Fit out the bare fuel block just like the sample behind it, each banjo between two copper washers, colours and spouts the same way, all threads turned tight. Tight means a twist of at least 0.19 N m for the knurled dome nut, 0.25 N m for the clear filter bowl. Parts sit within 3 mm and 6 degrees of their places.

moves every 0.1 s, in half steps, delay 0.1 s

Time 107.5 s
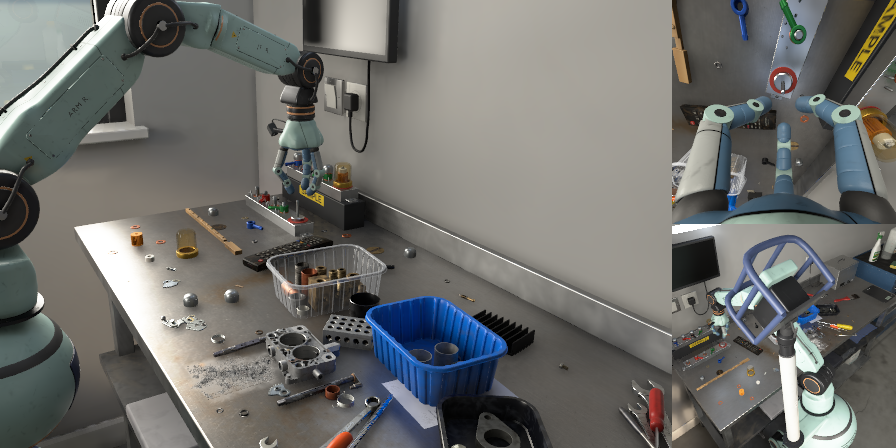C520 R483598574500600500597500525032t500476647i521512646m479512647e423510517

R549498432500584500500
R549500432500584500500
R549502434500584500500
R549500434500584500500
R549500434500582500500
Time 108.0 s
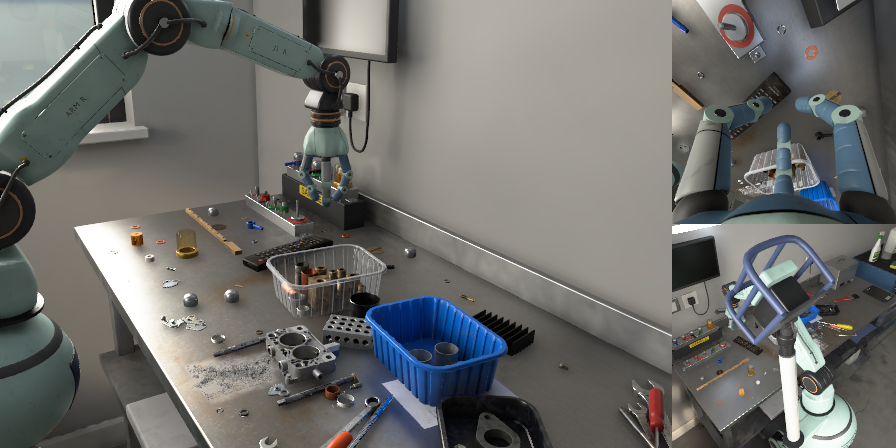C520 R497598556500600500584500446032t500476647i521512646m479512647e428510509

R547500434500582500500
R549502432500584500500
R549504434500584500500
R549508434500586500500
R547514434498584500500
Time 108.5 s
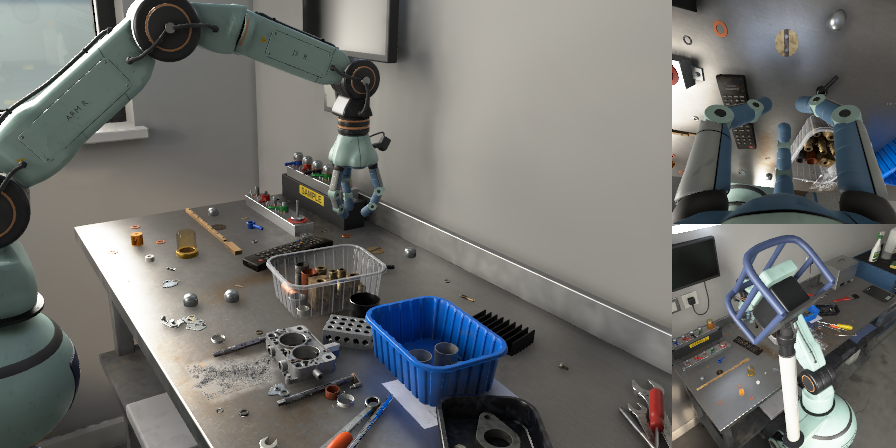C520 R510598537500600501519501402032t500476647i521512646m479512647e434512502

R542528442498578500500
R532550457500572500500
R521562474500552500500
R507566489500522498500
R500550498500504498500
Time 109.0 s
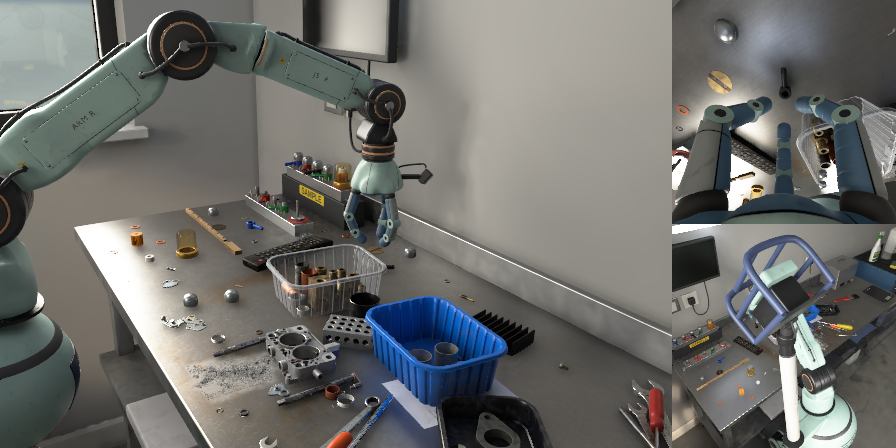C520 R520608524499600500453500412032t500476647i521512646m479512647e442518498

R500522502
hold
hold
R498520502500502500500
R498538504t500505500i496498500m505497500
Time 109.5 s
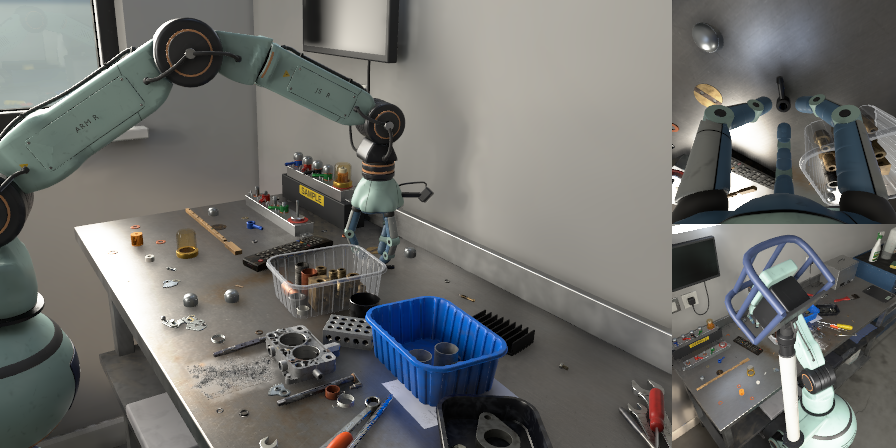C520 R520615524500600500452500412032t500476647i521512646m479512647e443520498

R500530504500502500500
Rt500505500i496498500
Rt500505500i496498500m505497500
R500500500t500505500i496498500m505497500
Rt500505500i496498500m505497500
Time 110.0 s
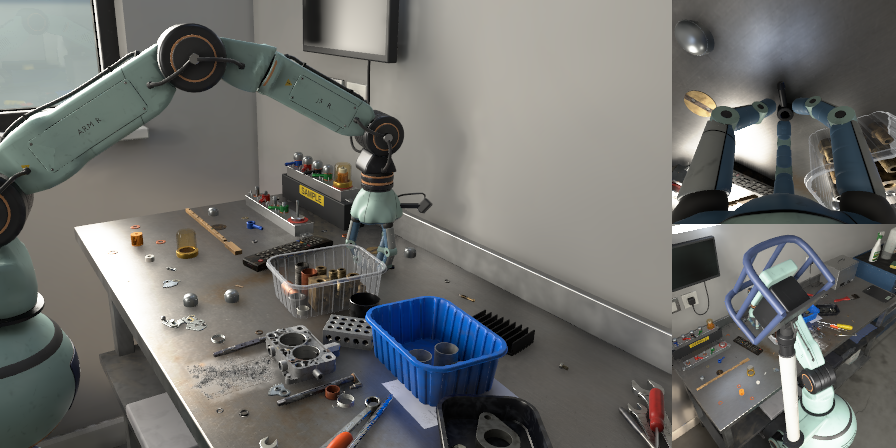C520 R520620524500600500450500413021t500482647i517509646m484509647e444522499

Ri498499500m501499499
Rt500503498i496498498m505497497
Rt500505497i493496496m509495495
hold
Rm508496496
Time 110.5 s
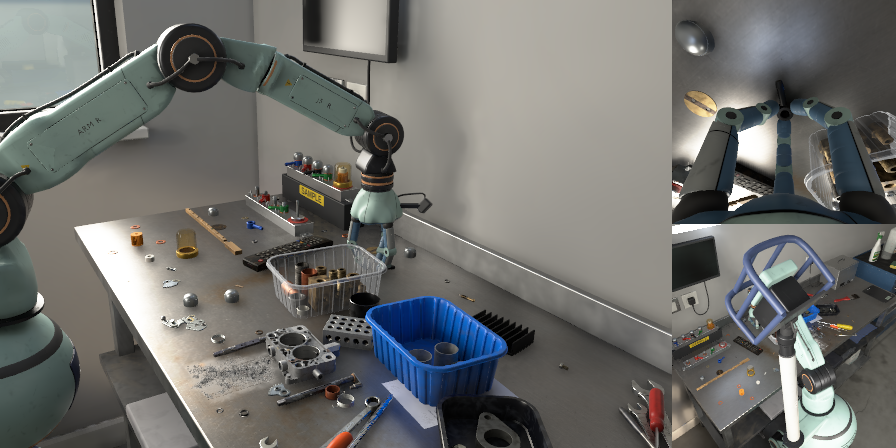C520 R520620524500600500450500413016t500485646i515508647m487508647e444522499

hold
hold
R500466500i493497497m507496497
R500432500500498500500
R496414502500490500500
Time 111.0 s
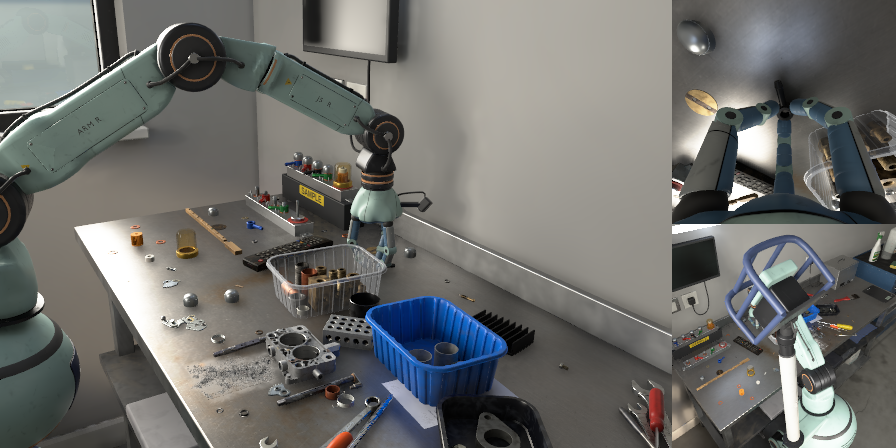C520 R520618525500600500450500413015t500485646i515508646m488508647e444521499

R493412507500476500500
R479426526498448500500
R465448547498426500500
R456468562498418502500
R453480568500416502500
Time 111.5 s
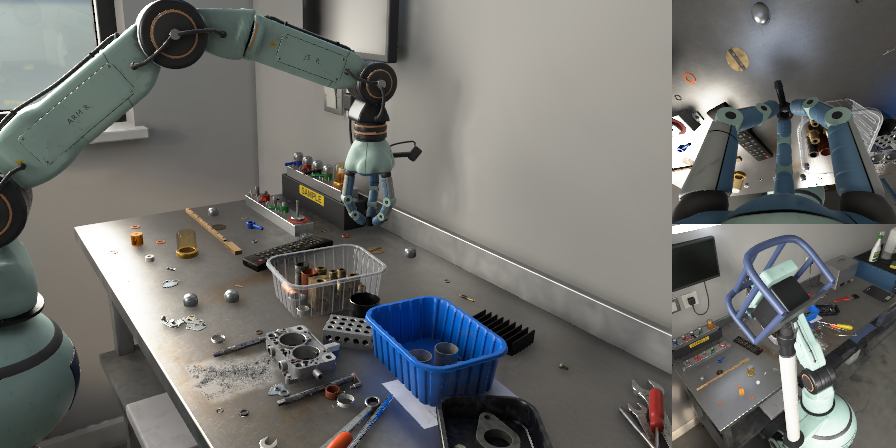C520 R516597530501600500486500401015t500485646i515508646m487508647e437513499

R451488570500414500500
R449496569500414500500
R449498571500414500500
R451500570500414500500
R451500570500416502500
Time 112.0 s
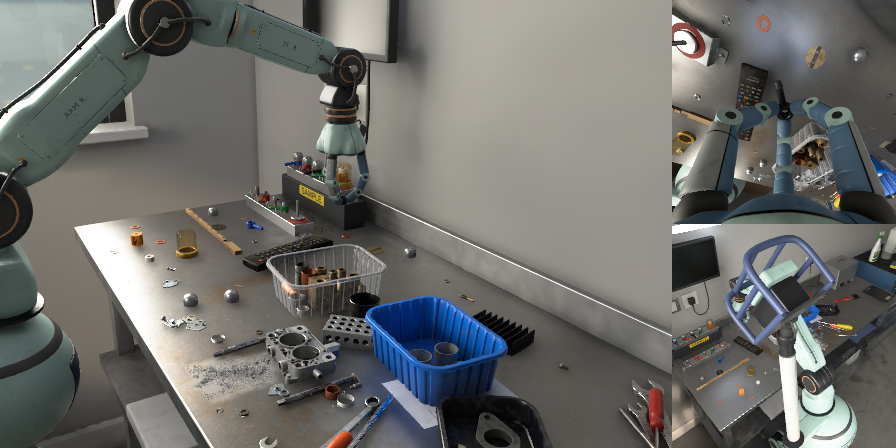C520 R502594549501600500562499422015t500485646i515508646m487508647e429509506

R449500571500414502500
R449500571500414500500
R449500569500416500500
R451500568500416500500
R451502570500416500500
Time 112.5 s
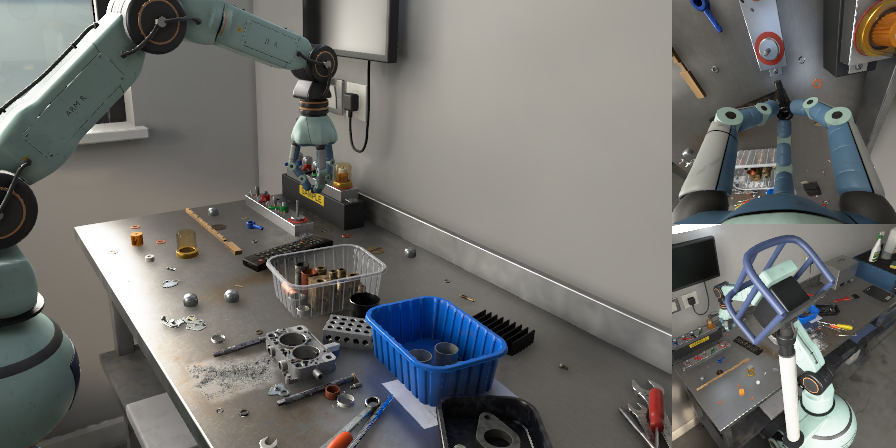C520 R488594569500600500600500492015t500485646i515508646m487508647e424509514

R449502569500414500500
R451500570500416500500
R451504570500416500500
R451512570500414500500
R451520566500416500500
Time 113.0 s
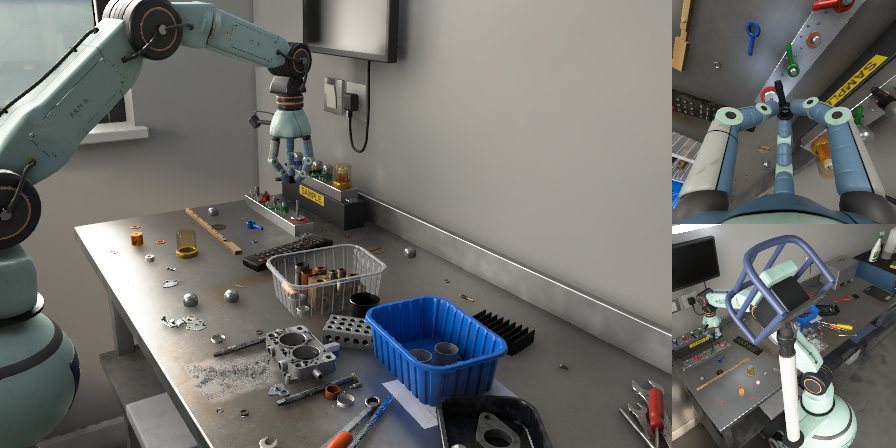C520 R474595588501600500574500568015t500485646i515508646m487508647e419513523

R454530562500416500500
R467540545500424500500i493498497m506495496
R481548528500436500500
R493530513502464500500
R498510504
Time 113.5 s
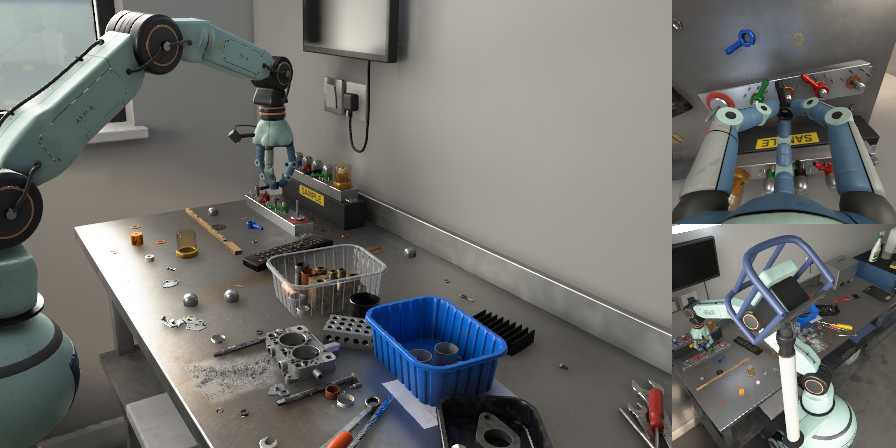C520 R464604602500600499509500600015t500485646i515509646m487507647e417520532

hold
hold
hold
R500504498500506500500
R500508496500510500500
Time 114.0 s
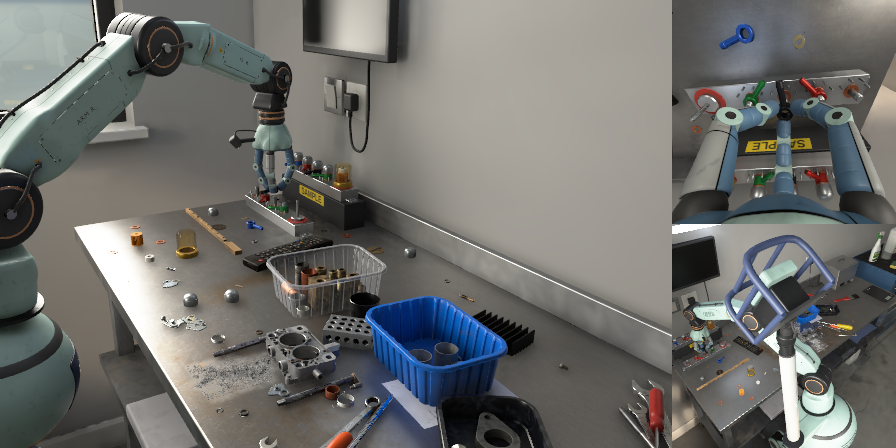C520 R464605603500600500505500600015t500485646i515509646m487507647e417520532

R500510498
R500512500i494496497m508497497
R500512500
R500510500
R500510500
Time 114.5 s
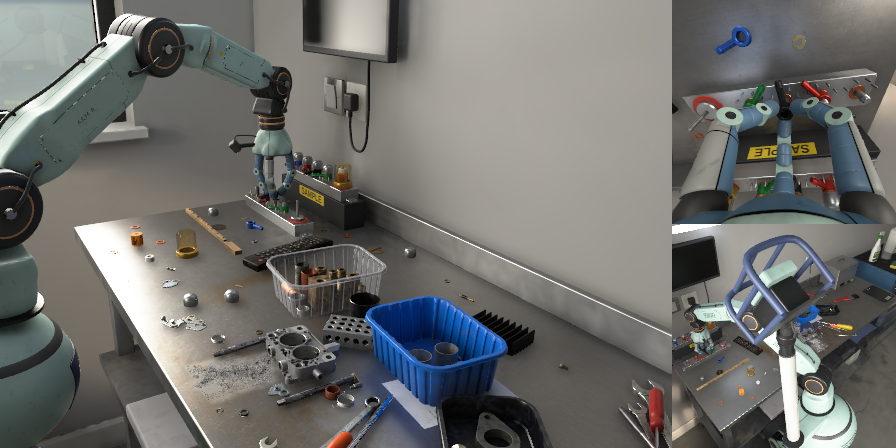C520 R464608602500600500509500600015t500485646i515508646m487508647e418520533

R500512500
R500512500
R500512500
R498512498
R498510498t500503499i495498498m505496497
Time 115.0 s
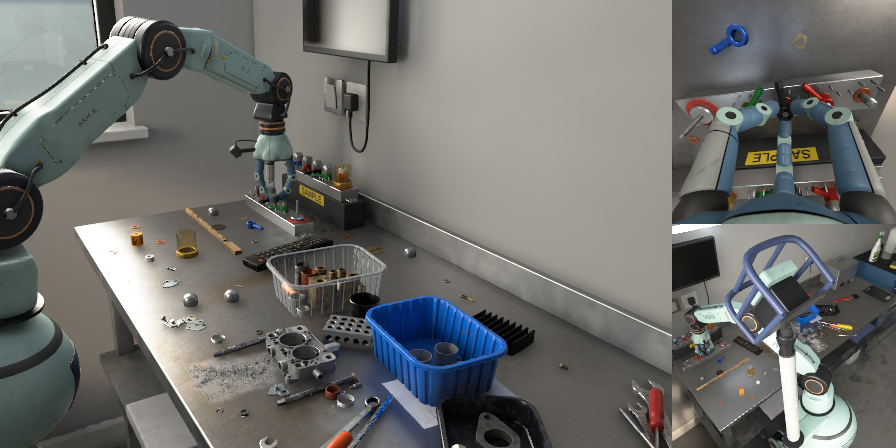C520 R464611602500600500509500600015t500485646i515508646m487508647e418521533

R500506500t500501500i498499499m502498499
Rt500498500i501500500m499500500
Rt500496500i503501500m498502500
Ri503501500m498502500
hold
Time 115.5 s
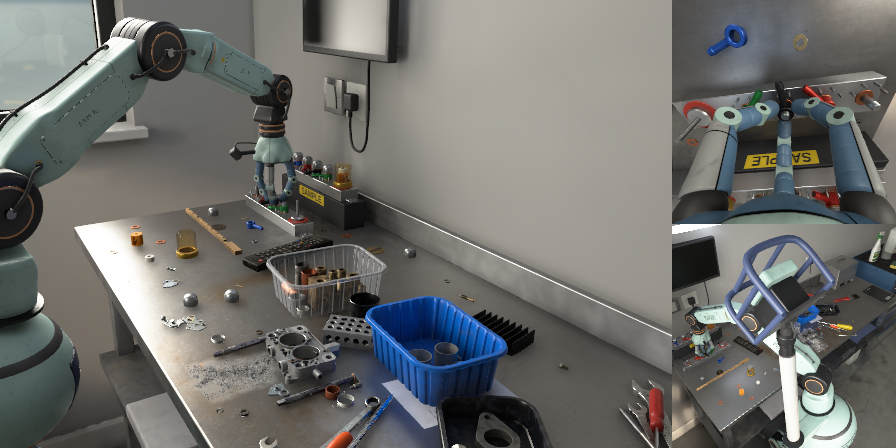C520 R464612602500600500509500600018t500484645i516510646m485509647e418522533

Rt500497501
Rt500496501
hold
Rt500495501i502501500
Rt500495502
Rt500495502
hold
R500496500t500497500i505502501m495503500
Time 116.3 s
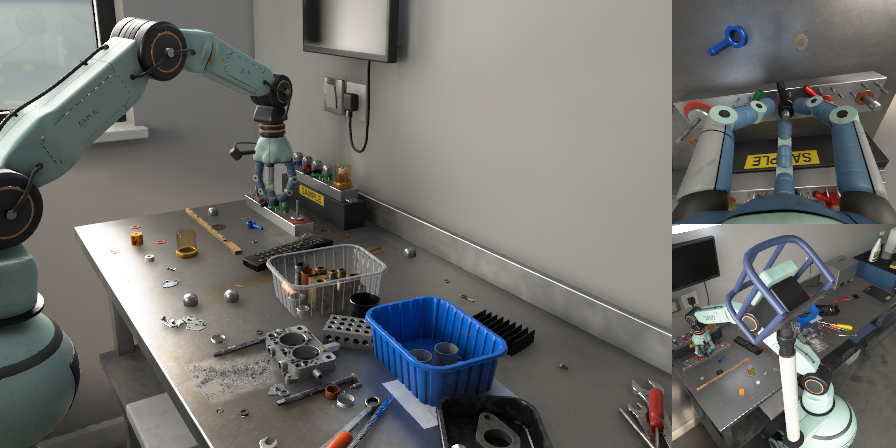C520 R464612602500600500509500600024t500479647i518510646m484510647e418522533

R498478498500496500500i506503501m495502500
R497460494500486500500i503502501
R490468483500456500500i499500500m498500499
R483488470498428500500
R479496466498416500500
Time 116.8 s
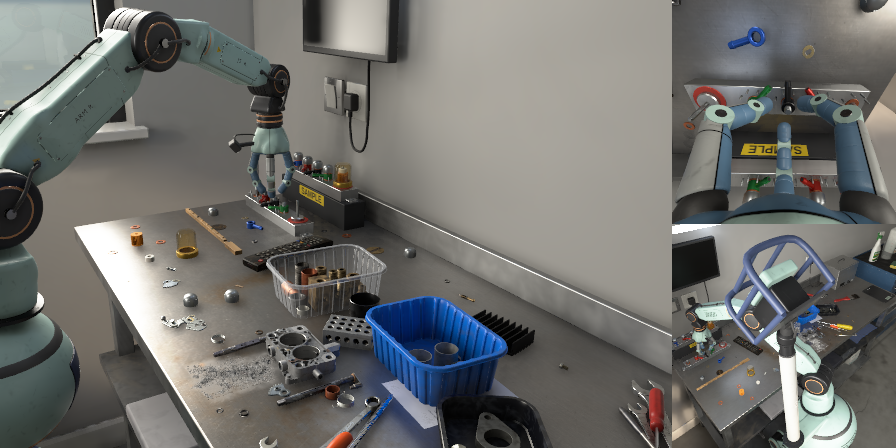C520 R462606600500600500485500599032t500476647i522512647m480512647e417518531

R479498466500412500500
R479500464500412500500
R479502464498412500500
R479506466498412498500
R479510466500410498500
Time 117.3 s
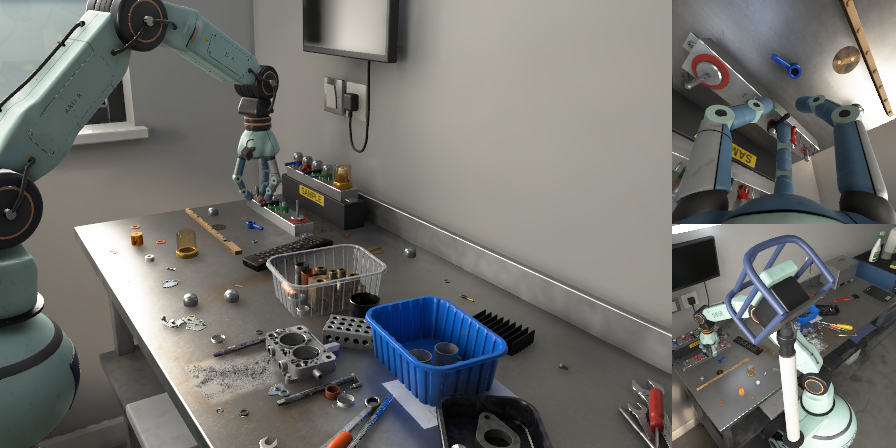C520 R457606590500600500417500555031t500476647i521512647m480512646e413509524

R481516470498412500500
R484526474498412500500
R491534485500418500500
R495536491500428500500
R498524496498456500500
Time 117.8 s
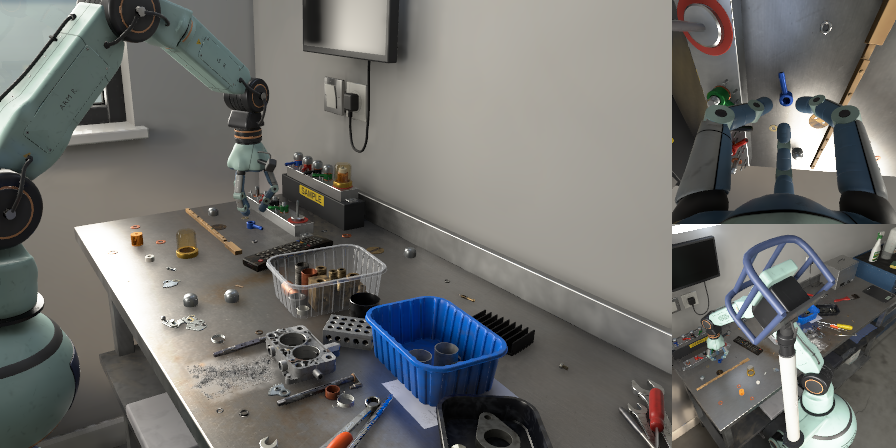C520 R453613583500600500402500478031t500476647i521512647m480512646e411505521

hold
R500500500500498500500
hold
hold
R498518500
R498534502500502500500t500505500i496498500m504498500
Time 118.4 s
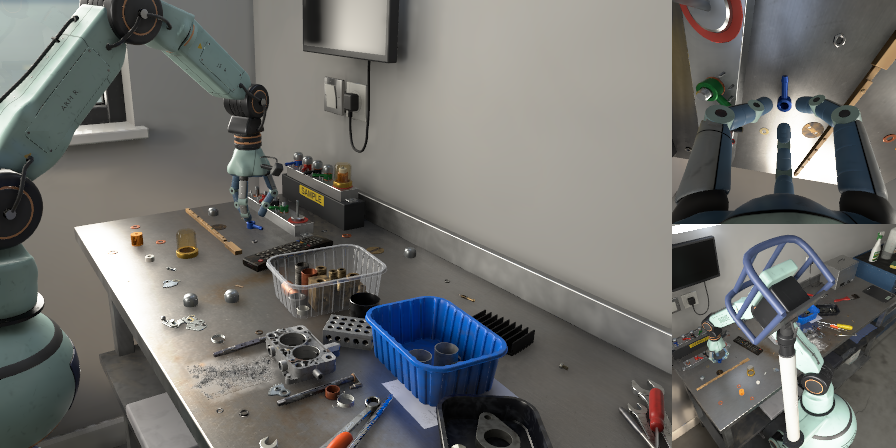C520 R453615583500600500406500465031t500476647i521512647m480512646e412506521

R498526502
R500510500t500505500i496498500
R500500500t500505500i496498500m504498500
Rt500505500i496498500m504498500
Rt500505500i496497500m504498500
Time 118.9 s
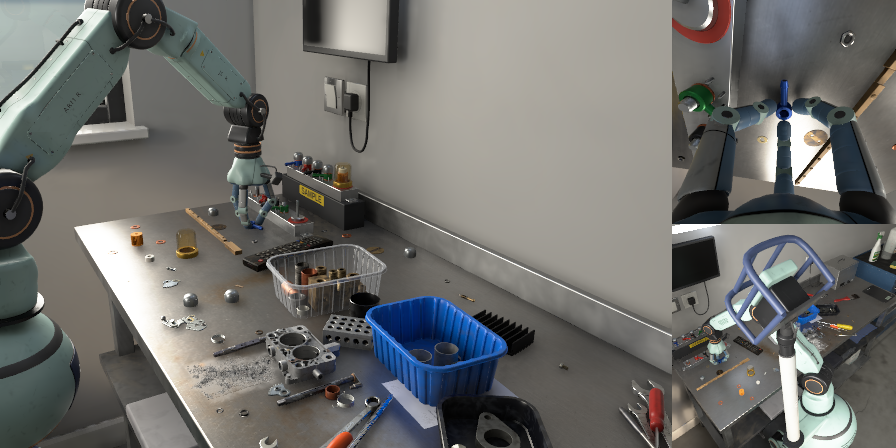C520 R452620583500600500406500466021t500482647i517510647m483510646e413508523

Rt500503500i496497500m504497500
Rt500502498i496498498m503498498
Rt500505497i492496496m507496496
hold
Ri493496496
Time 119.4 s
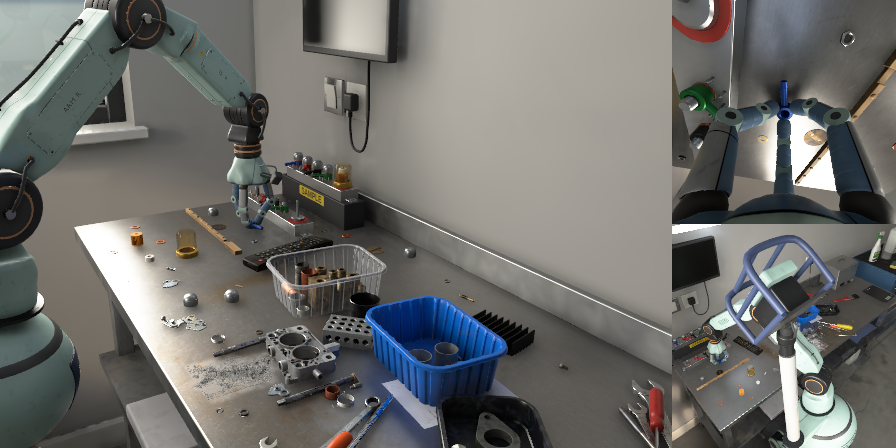C520 R452620583500600500406500466016t500485646i514508647m486508646e413508523

hold
hold
R500470500
R500442502500506500500
R498438516500534500500
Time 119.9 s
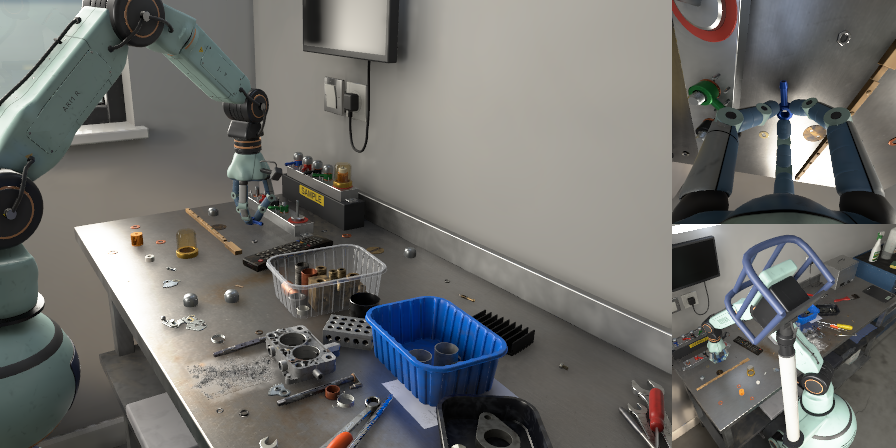C520 R452615583500600500406500467015t500485646i514508646m486508646e412507522

R499450534500564500500
R497466550500578500500
R498482560500580502500
R497490568502582502500
R497496568502582500500
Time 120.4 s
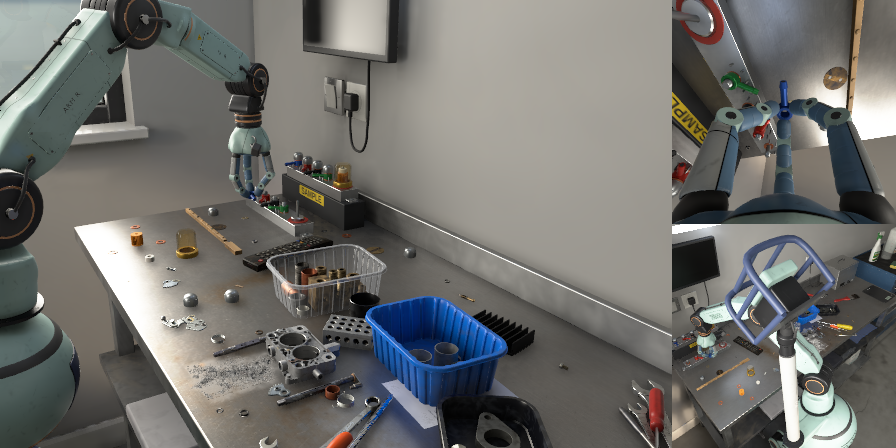C520 R452605595500600500404500529015t500485646i514508646m486508646e411508525

R497498568500582500500
R497500568500582500500
R497502568502582500500
R496500566502580500500
R496500564502578502500
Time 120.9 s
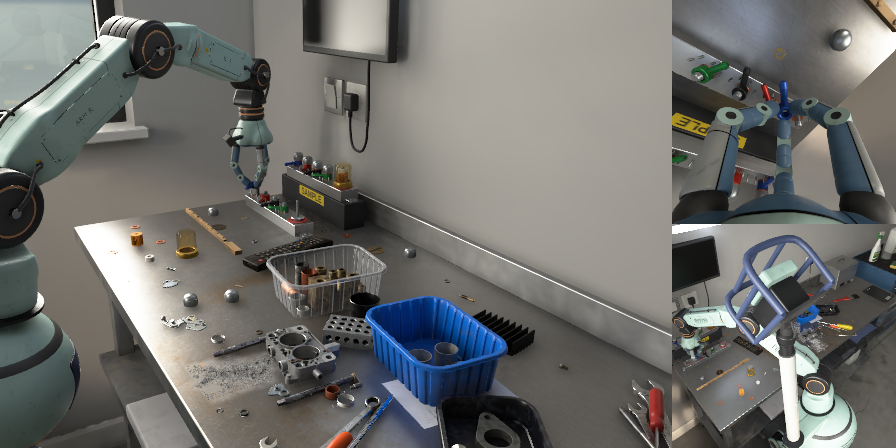C520 R451605614500600500453500588015t500485646i514508646m486508646e412521537

R497502556502568500500
R499504532502542500500
Ri493498497
hold
hold
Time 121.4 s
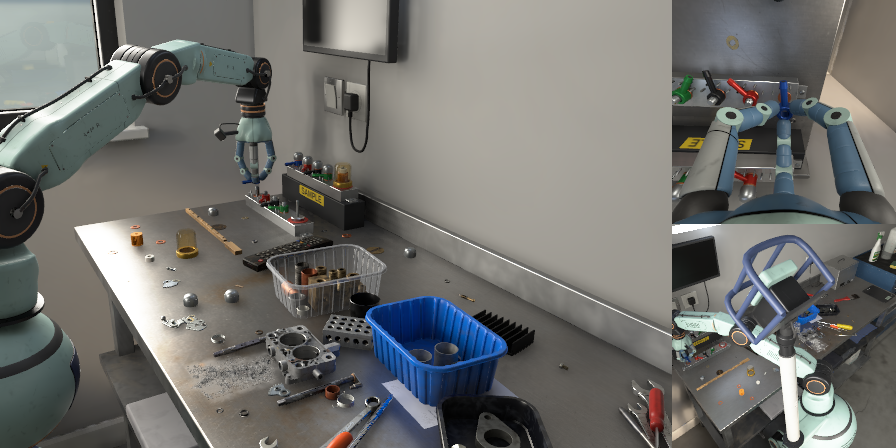C520 R451605623500600500491500600015t500485646i514508646m486508646e412534546

hold
R502504502500502500500
R502508502500506500500
R502512502
R502512502
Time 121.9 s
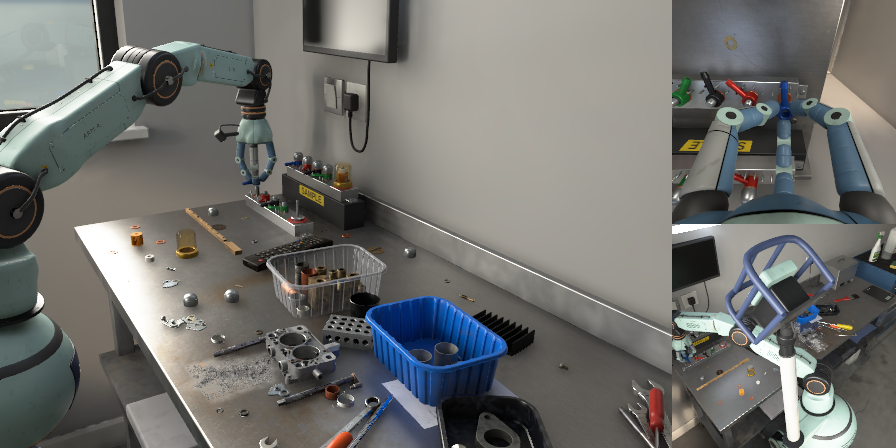C520 R451606624500600500493500600015t500485646i514508646m486508646e412535546

R500510500
R500510500
R500510500
R500512500
R500512500
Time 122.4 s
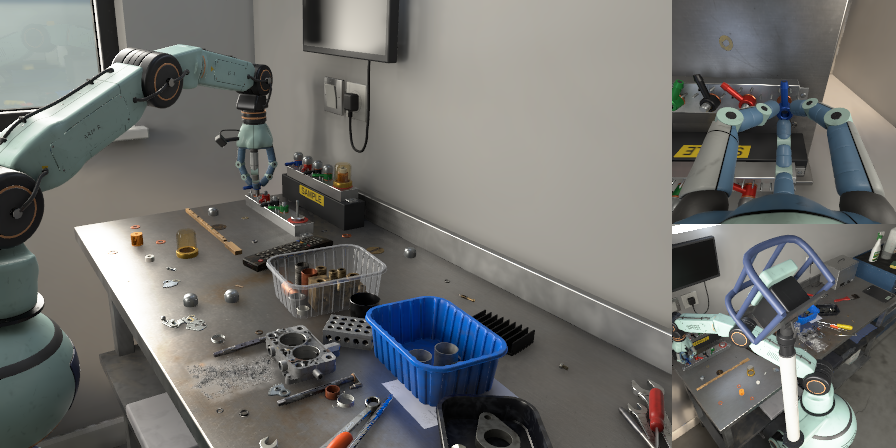C520 R451609624500600500494500600016t500485646i514508646m486508646e412536546

R500510500
R500510500
R500510500t500504499i495497498m505498498
Rt500501499i498499499m502499499
R500502500t500499500i501501500m499501500
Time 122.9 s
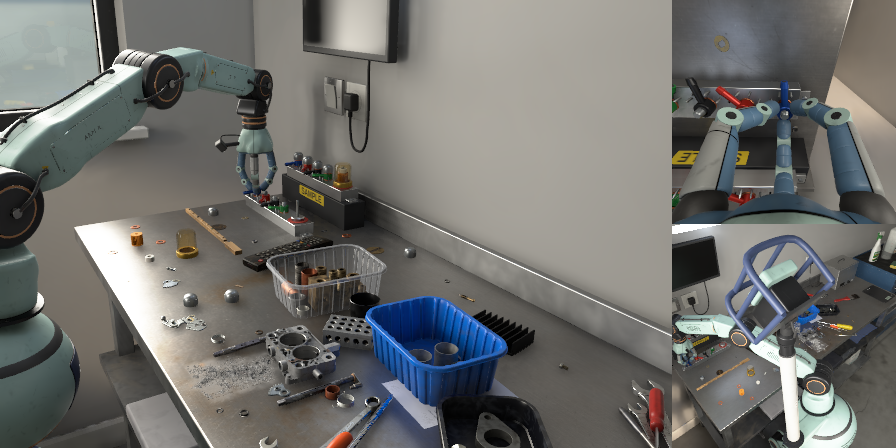C520 R451612624500600500494500600016t500485646i514508647m486508646e413536546

Rt500497500i503502500m497502500
Rt500497500
hold
Rm499500500
Rt500498500m500499500
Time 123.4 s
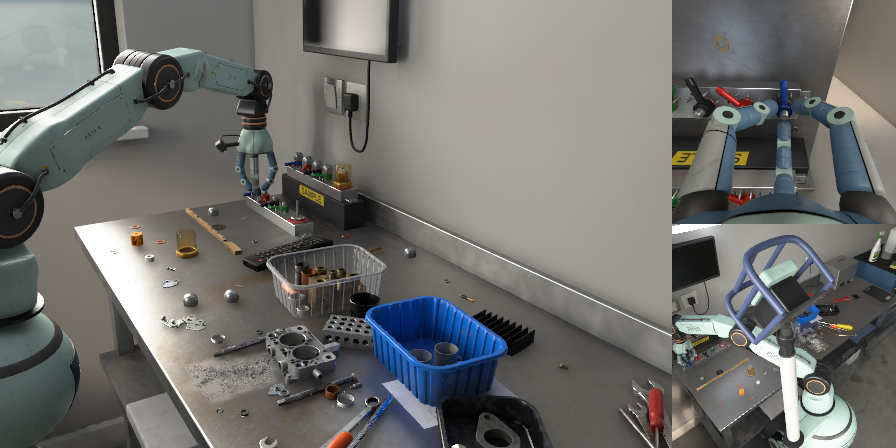C520 R451612624500600500493500600021t500483646i517510646m483510646e413537546

hold
Rt500497501m501500500
hold
R498496498
R489476493
R475456486
R449462469
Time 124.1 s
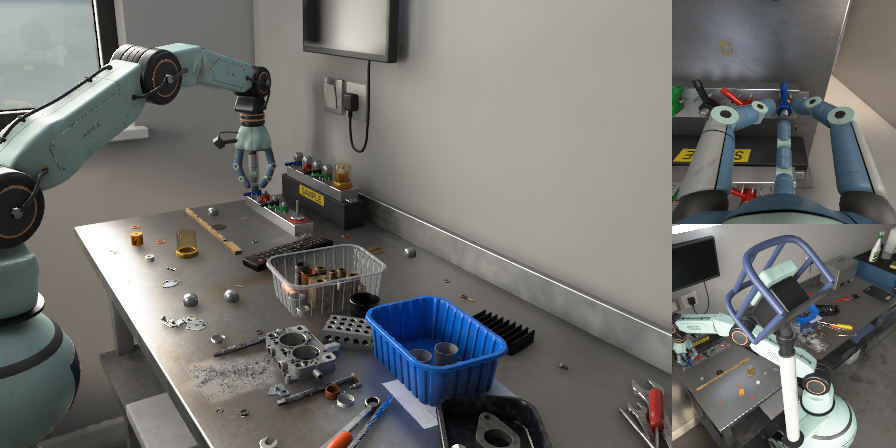C520 R449609623500600500494500600023t500480647i517510646m483510646e412534546

R424484452m499500500
R422496452
R439498464
R466500479
hold
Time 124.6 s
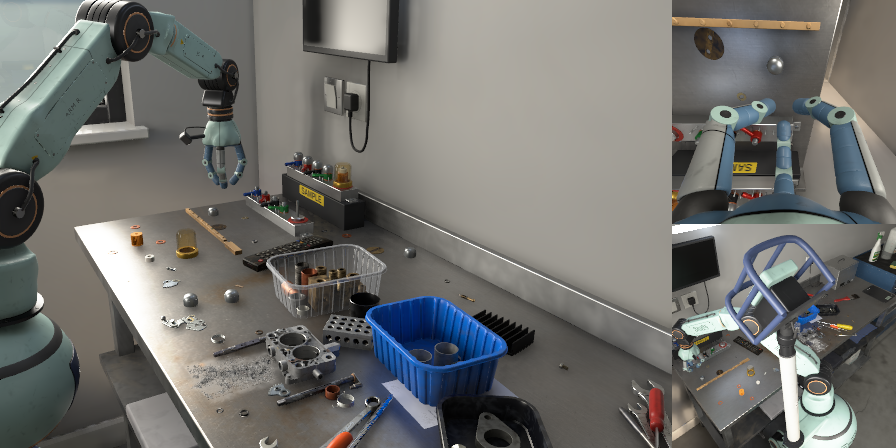C520 R432605612500600501494499600024t500480647i517510647m483510646e404514535

hold
hold
hold
Rt500491503i508504503m492505503
Rt500471506i525514506m475515506
Rt500454503i542524503m459524503
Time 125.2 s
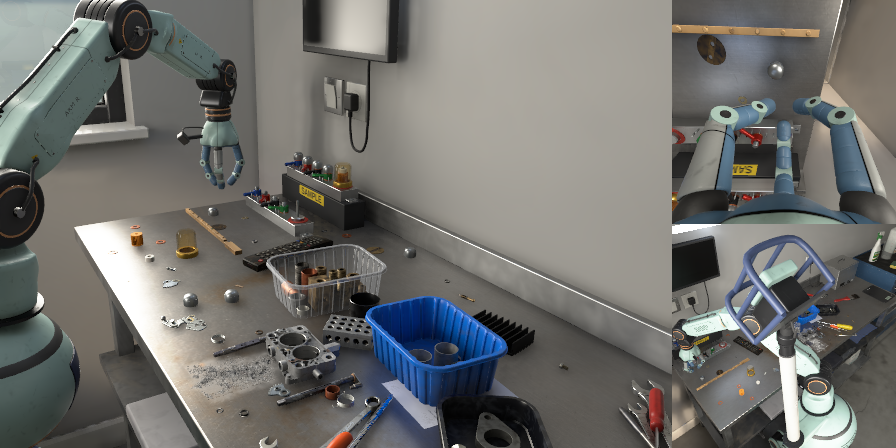C520 R432605612500600500493500600026t500479647i518511647m481510647e403513535

Rt500451498i545526498m455526498
Rt500464494i533519494m467519494
Rt500482496
Rt500492497i507504497m493504497
Rt500497499
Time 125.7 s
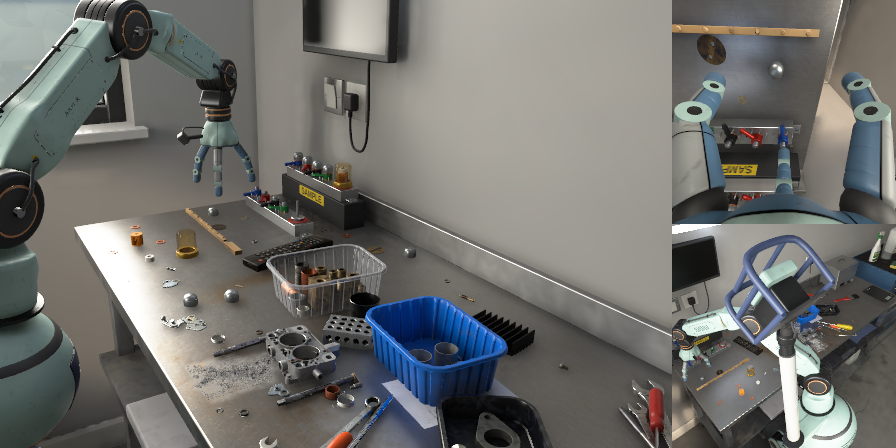C520 R432605612500600500493500600142t500421647i568539648m432539648e403513535

hold
hold
R479496486t500506500i495497500m505497500
R460494474500502500500t500513500i490494500m511494500
R449494465t500512500i490494500
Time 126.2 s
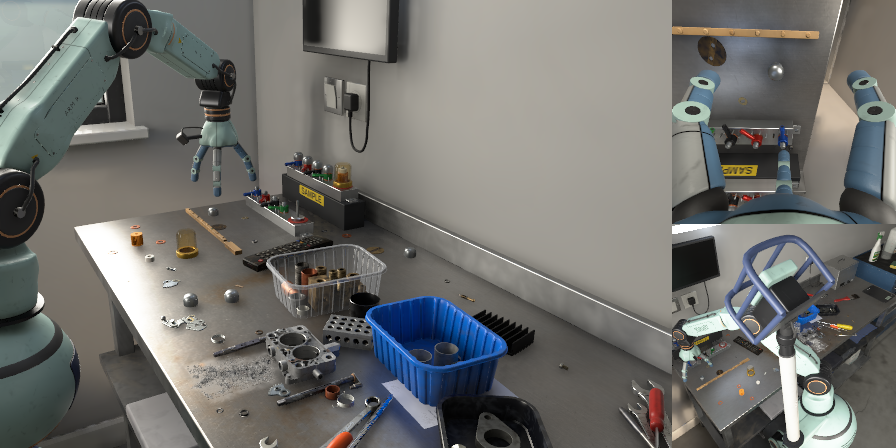C520 R430605611500600500493500600142t500419647i570540647m430540647e402511534

R447498463t500510500i491495500m509495500
R445500465t500506500i491495500m509494500
R445500465t500505500i491495500m510494500
R445500463498502502500t500505500i491495500m510494500
R445500463t500506500i491495500m510495500
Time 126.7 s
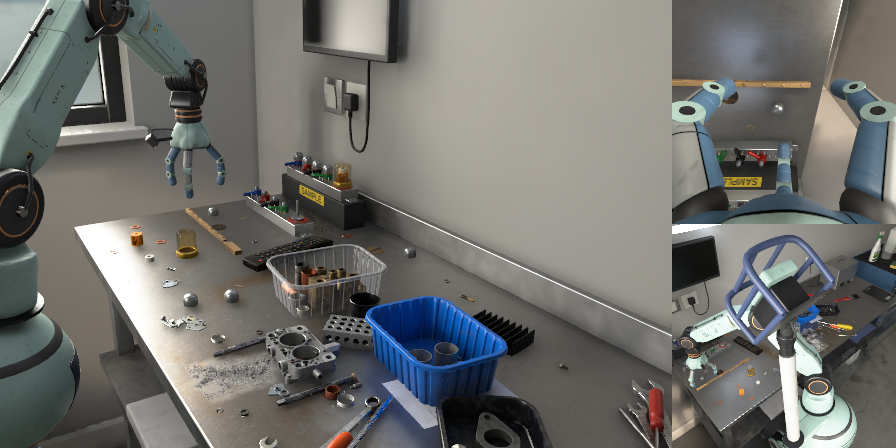C520 R415604601500600501494499600111t500435647i554531647m446531647e396501526

R445502463t500507500i491494500m510494500
R445504463t500508500i490494500m510494500
R445506465500502500500t500508500i490494498m510494496
R445510465t500509500i490494494m510494492
R449518465t500509500i489494489m511494487
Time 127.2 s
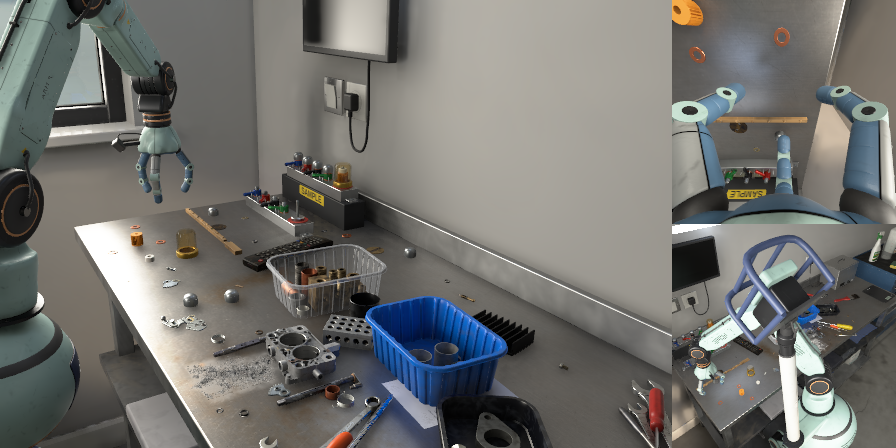C520 R400605591501600500496500600082t500445647i541523647m461522646e390495518

R451526467t500509499i489494488m510494489
R457538472t500512493i490495491m510495493
R466546477t500512489i491495495m508496497
R475554484500502502500t500512487i498499498m505497499
R487552493t500511492i496497500m503498500
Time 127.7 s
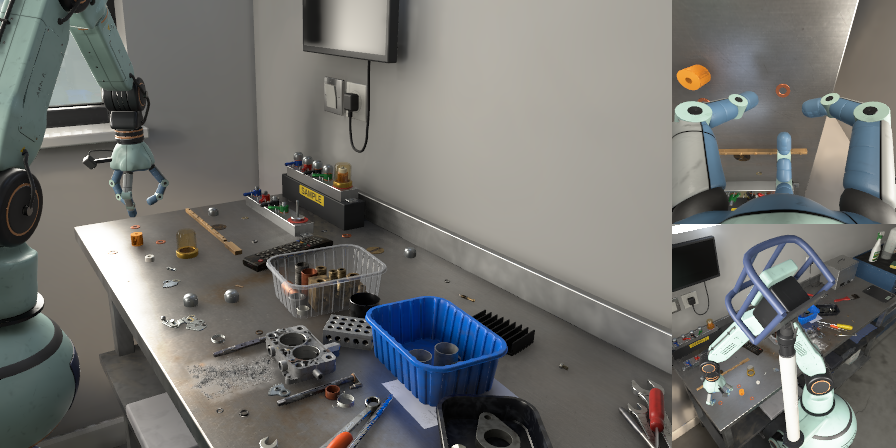C520 R388614582501600500496500600047t500462641i525514633m476514633e387493517

R494534495t500508496
Rt500507499
Rt500497502i498499499m502499499
R500500500t500496501i495498497m505497497
R500504500t500502500i500500499m500500499
